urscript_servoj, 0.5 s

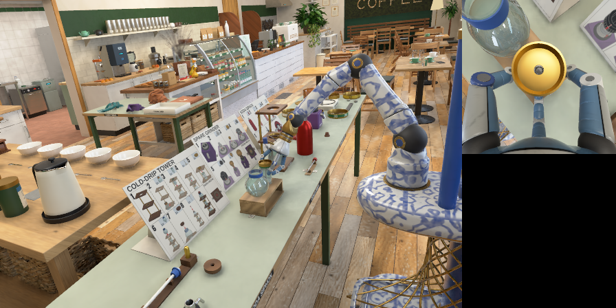R joints 38 37 40 108 15 22 49, 594 57 918, 37 43 -82, 39 -88 -28, 47, tips 0 -38 146, 30 19 146, -18 10 145. Torso joints 512. Base. Camera 83 1285 1535, 46 -81 -36, -89 -45 -12
servoj([0.6612, 0.6473, 0.7038, 1.8891, 0.2655, 0.3873, 0.8638])
rq_move(170)
set_thumb([0.000, -0.038, 0.146])
set_index([0.030, 0.019, 0.146])
set_middle([-0.018, 0.010, 0.145])
set_torso([0.512])
set_base([0.000, 0.000, 0.0000])

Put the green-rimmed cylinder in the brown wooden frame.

servoj([0.6811, 0.4429, 0.7178, 1.9226, 0.2650, 0.4849, 1.0069])
rq_move(200)
set_thumb([0.000, -0.024, 0.142])
set_index([0.013, 0.003, 0.139])
set_middle([-0.004, 0.004, 0.139])
